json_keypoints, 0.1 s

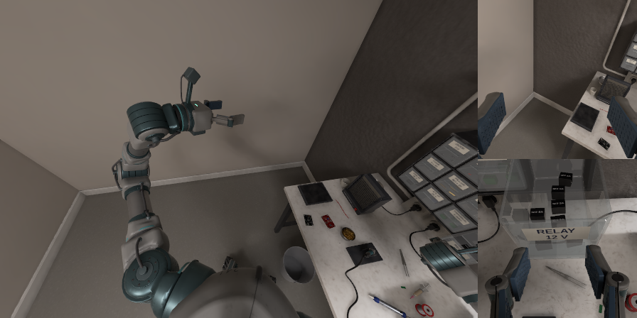R 446 -625 255, 44 -68 -59, -85 -53 -2, 56. L 439 194 644, 82 -51 -26, -51 -86 7, 96. Base. Camera 70 28 906, 60 23 -76, 36 -93 0
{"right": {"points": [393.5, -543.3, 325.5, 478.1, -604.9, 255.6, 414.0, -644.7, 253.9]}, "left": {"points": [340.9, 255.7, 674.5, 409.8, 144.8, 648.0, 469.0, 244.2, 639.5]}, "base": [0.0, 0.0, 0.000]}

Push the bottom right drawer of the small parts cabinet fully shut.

{"right": {"points": [393.3, -546.8, 324.8, 474.8, -610.6, 254.8, 415.4, -647.0, 253.5]}, "left": {"points": [340.0, 255.0, 674.7, 409.0, 144.0, 648.3, 468.2, 243.5, 640.0]}, "base": [0.0, -0.3, 0.000]}
